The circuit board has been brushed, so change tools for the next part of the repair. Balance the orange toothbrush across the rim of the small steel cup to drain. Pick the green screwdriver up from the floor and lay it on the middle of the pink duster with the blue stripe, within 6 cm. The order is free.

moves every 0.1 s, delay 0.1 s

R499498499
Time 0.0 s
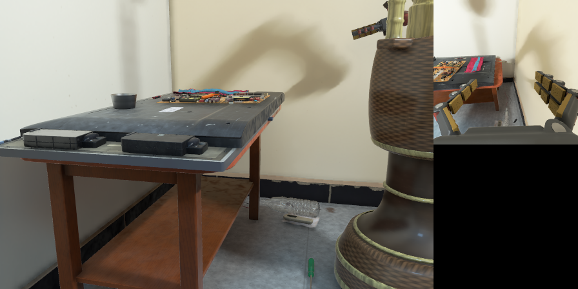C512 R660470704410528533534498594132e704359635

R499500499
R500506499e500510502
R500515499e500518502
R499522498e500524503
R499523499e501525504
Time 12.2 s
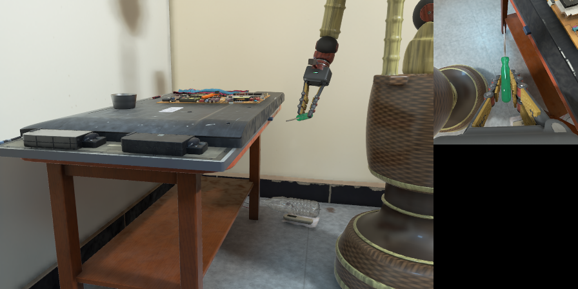C512 R588544606466586462419493558021e631384612

R493448523497509499500
R488452526497512499500
R482456530497514499500
R475462532498516499500
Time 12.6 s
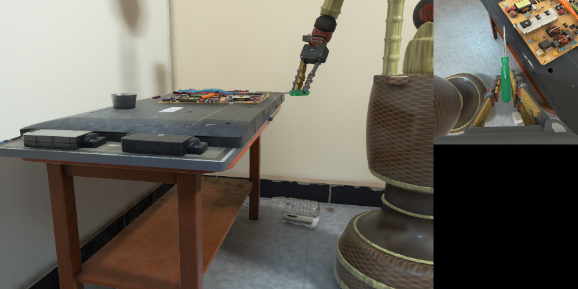C512 R585523615461585464428497569021e642370606

R468467532500517499500
R463472531502517500500
R459476529504518500500
R457481528505518500500
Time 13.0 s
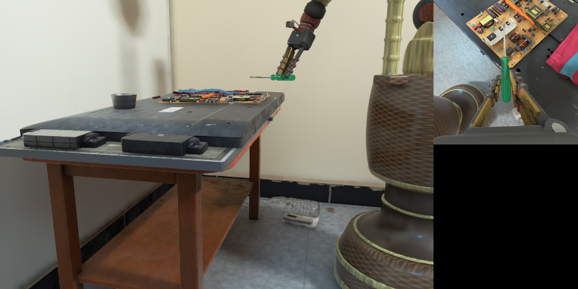C512 R569509630455586476449498586021e644366602

R455485527505518499500
R455490529505518500500
R455493530504518500500
R456497531503518501500
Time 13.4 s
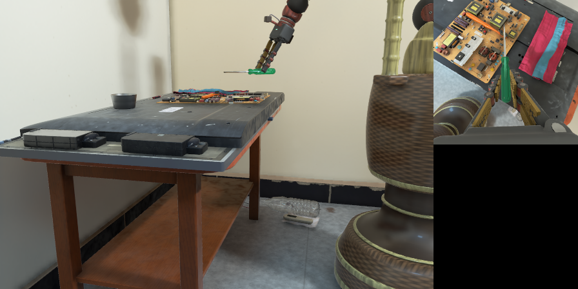C512 R550504643453588494474493596021e638366601

R456500532503518501500
R458505533502518501500
R459507534501518501500
R460510535500517501500
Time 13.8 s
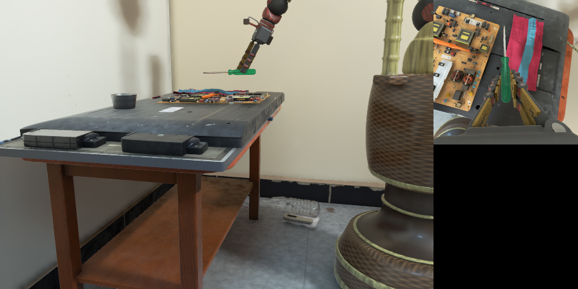C512 R531506657453588508500491600021e626372605

R462513534500516502500
R467516532499515502500
R473518528499513502500
R482517519500509501500
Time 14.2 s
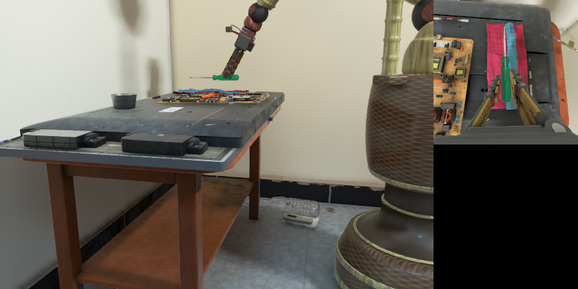C512 R515512672456588517523493597021e613383612

R491515510501505501500
R497507503
R501502500
hold
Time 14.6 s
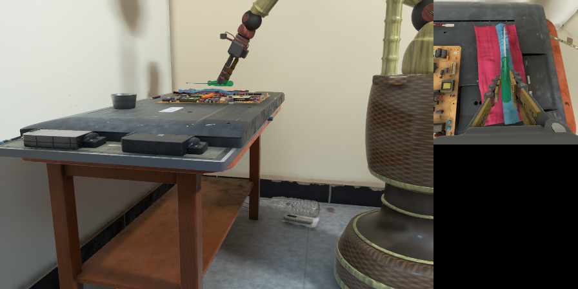C512 R511518676456587520529493595021e608390615

hold
hold
hold
R500503496
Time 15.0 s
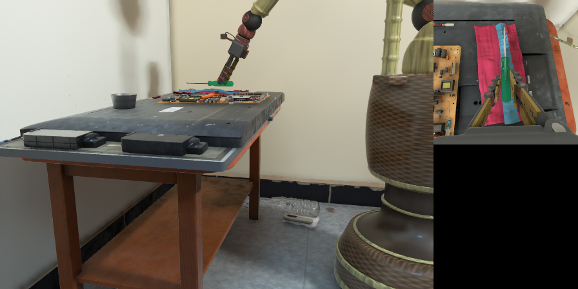C512 R511518676456587520529493595021e608390616

R499509492
R498514490
R498514492500500500500
R500511495
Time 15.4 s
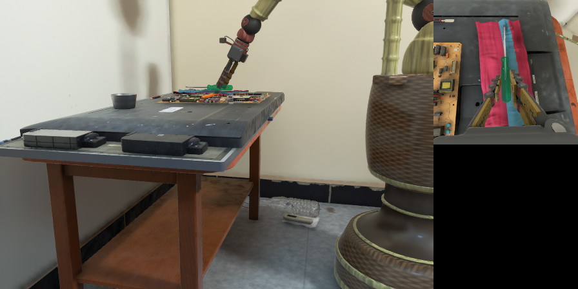C512 R510522674456588520529492595021e606391615

R501507497500500500512
R501502499
hold
hold
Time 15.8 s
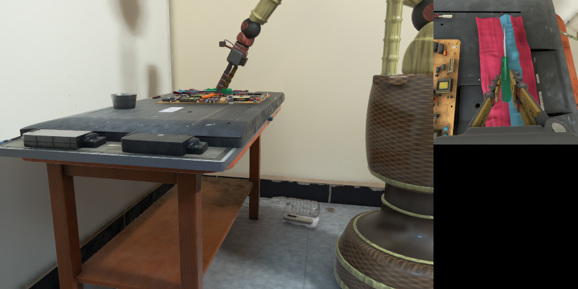C512 R510526672456588520529492595021e604393615

hold
hold
hold
hold
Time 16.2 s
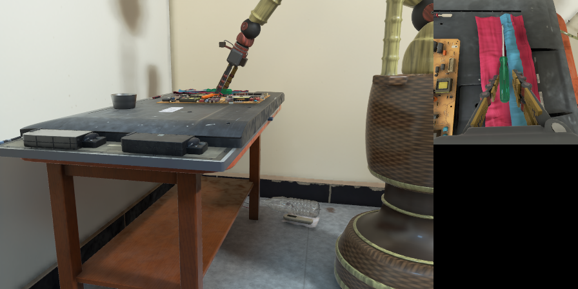C512 R510527672457588520529492595033e604394615

hold
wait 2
R502497499
hold
hold
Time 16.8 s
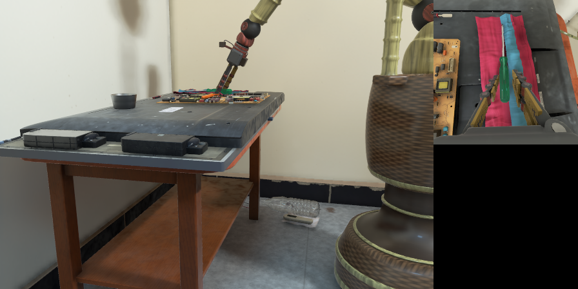C512 R510526672457588520529492595033e604393615

hold
hold
R502491497500499500500
R504482493501498500500
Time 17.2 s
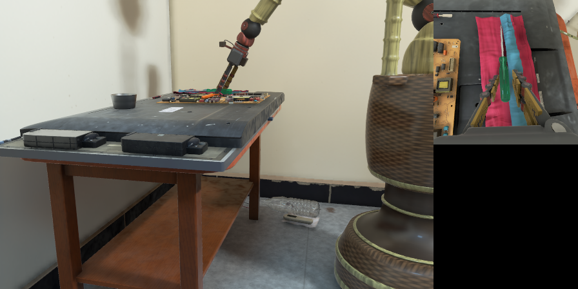C512 R510526672456588520529492595033e604393615

R503472486504495498500
R502469478506491497500
R499469471508488495500
R498473469509487495500
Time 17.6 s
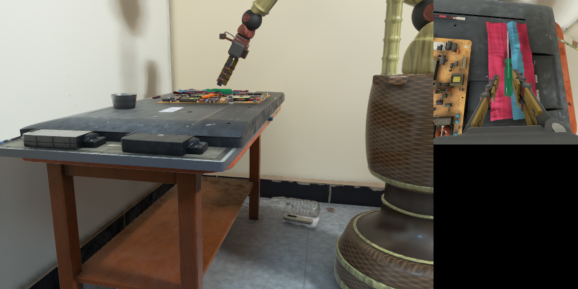C512 R511517667457588521521487597033e608386610

R498483479506491496500
hold
hold
hold
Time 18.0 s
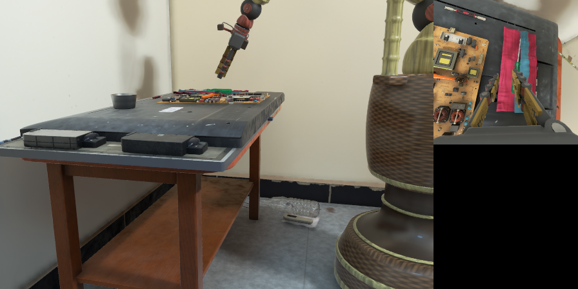C512 R510510658459588524508478597033e609381603

hold
hold
hold
hold
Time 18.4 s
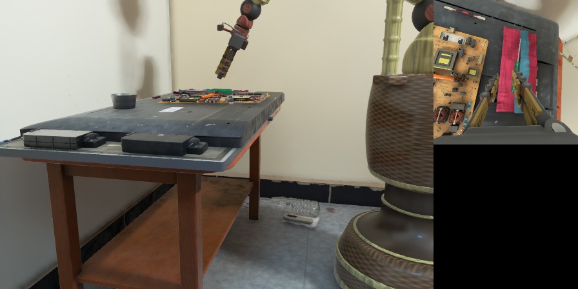C512 R510510658459588523508478597033e609381604

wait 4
R501496496501498500494e522541487
R499489484504493498500e523536479
R500481468508487495500
R500478456512483493500
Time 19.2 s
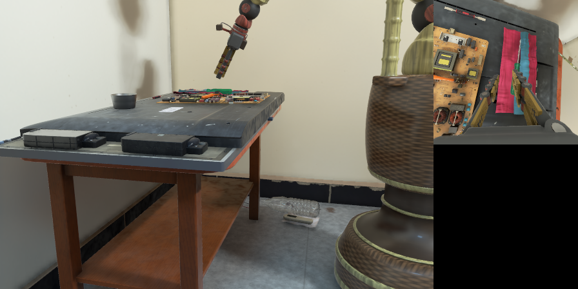C512 R509509658459588523506477597033e611385602

R499481453513482491500
R496484460510484492500
R495487466508485492500
R496487463509486491500
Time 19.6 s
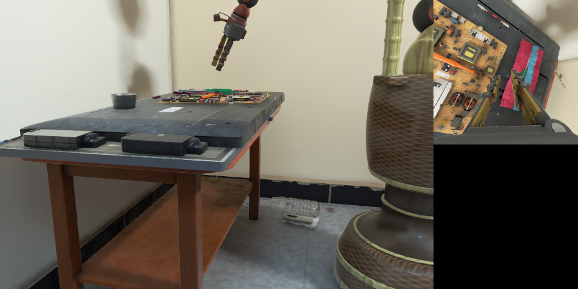C512 R507500641462588528480462591027e617386589

R496485459509486491500
R495486453509486490500
R495488451509487490500
R495490451509487490500
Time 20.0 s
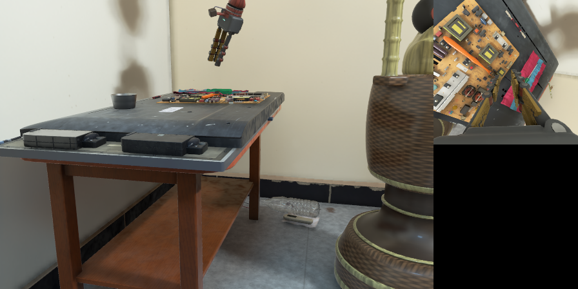C512 R504495624468589533456455578027e617383580

R496492454509487489500
R497495459508487489500
R497500463507488489500
R498504467507488488500
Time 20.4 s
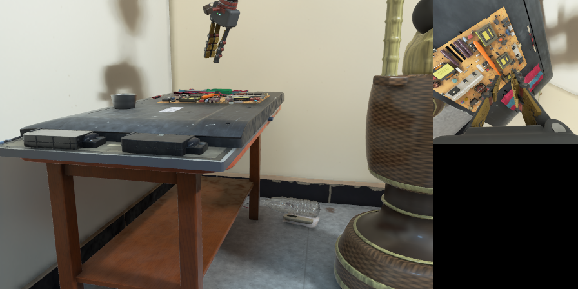C512 R502492604475588539435455561027e613384571

R497506470506487488500
R497511474506487488500
R497515478506488487500
R498521484505489488500
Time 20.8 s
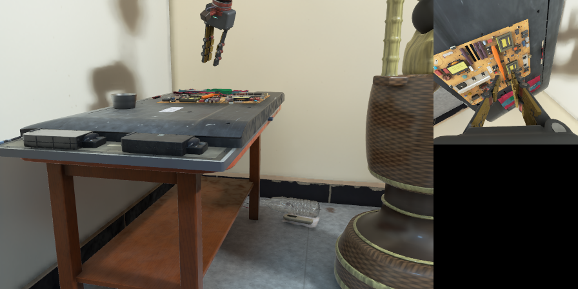C512 R500496592483588544418463543027e606388564

R497525490503490490500
R498523498502494494500
R499517503501497497500
R501508503
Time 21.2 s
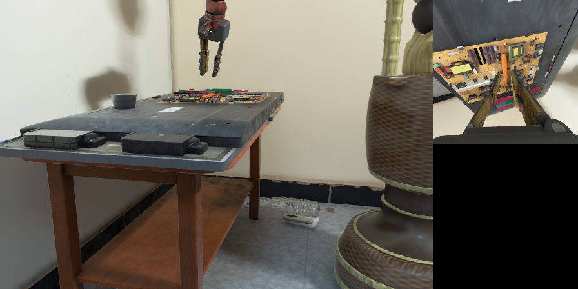C512 R498506587491588547408474529027e598396561

R501501501
hold
hold
R500505505501500498496
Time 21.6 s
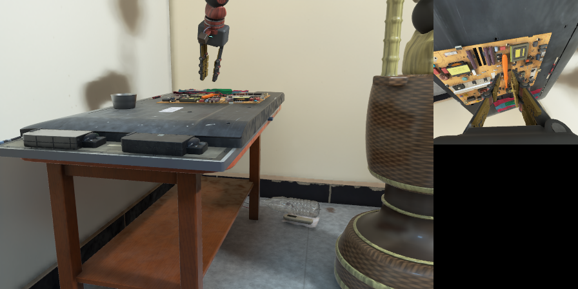C512 R498509588491588547407475528027e597397561

R499512510501500497500
R499521516501500495500
R498524517501499494500
R498524512
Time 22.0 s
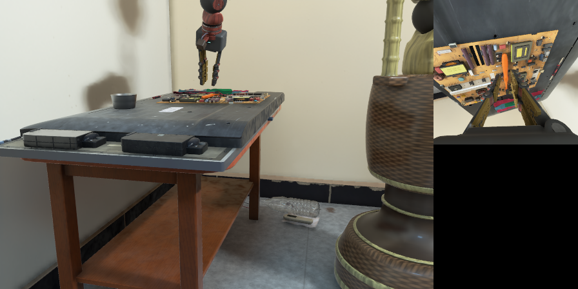C512 R498514592495588548406479528023e593402563

R498519506500500499500
R499512501
R499507500
R500503499
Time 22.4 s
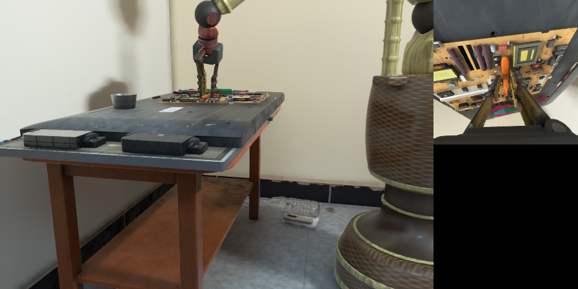C512 R497523596499588548405483528023e588409564

hold
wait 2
R501498500500500500485
hold
hold
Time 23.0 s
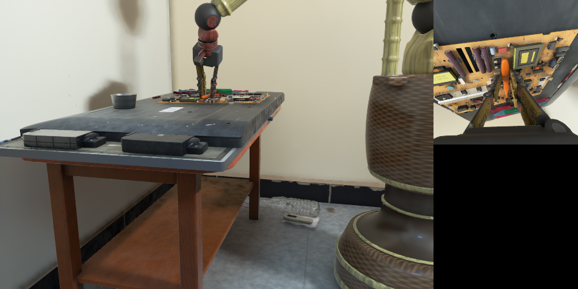C512 R496525596498588548405483528023e588409564

hold
hold
hold
hold
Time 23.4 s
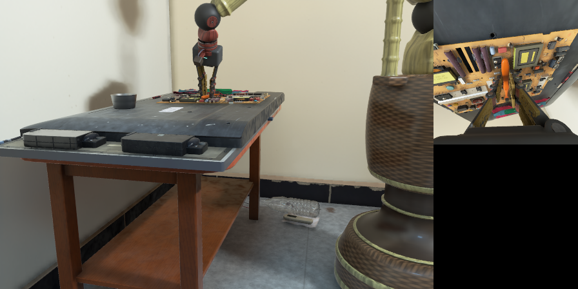C512 R496525596498588548405483528016e588410564

hold
hold
hold
hold
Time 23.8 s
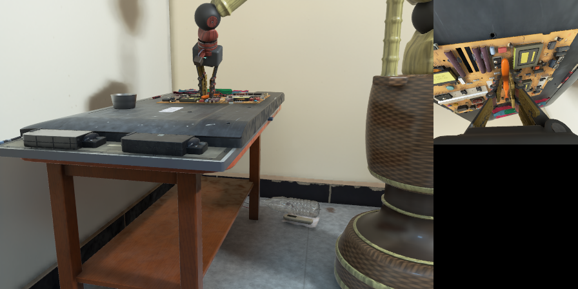C512 R496525596498588548405483528015e588410564

hold
R501490499500499500500
R499481498500497500500
R495472496500493500500
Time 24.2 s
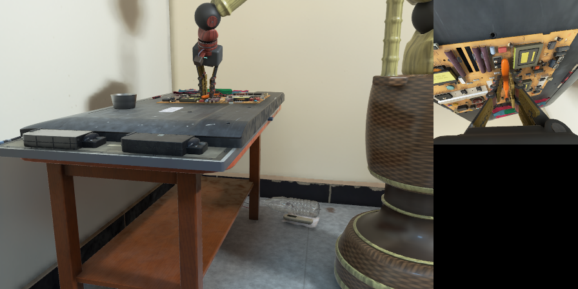C512 R496524596498588548405483527015e588409564

R491469494500488500500
R487470493500485500500
R486473492500483500500
R485477491500482501500
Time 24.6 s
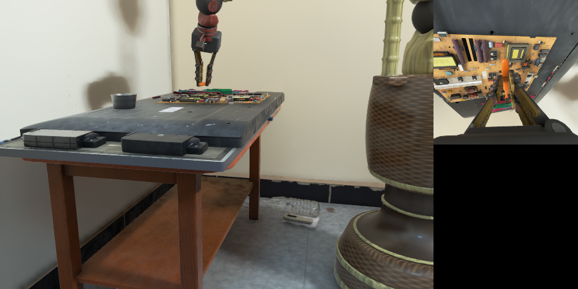C512 R492512594491588547402483512015e592402564

R485478491501482501500
R485481491501482501500
R485483490501482501500
R485485490501482501500
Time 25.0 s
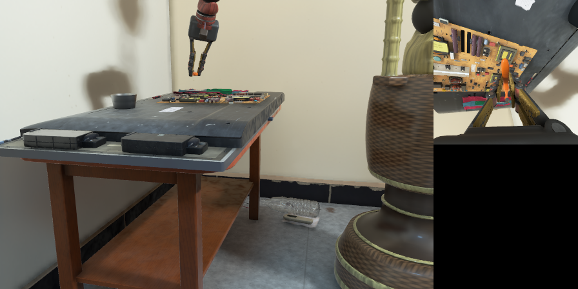C512 R485504590478587543403483485015e595397563

R485486489501482501500
R484488487501482501500
R484490486500482501500
R483491485500482500500
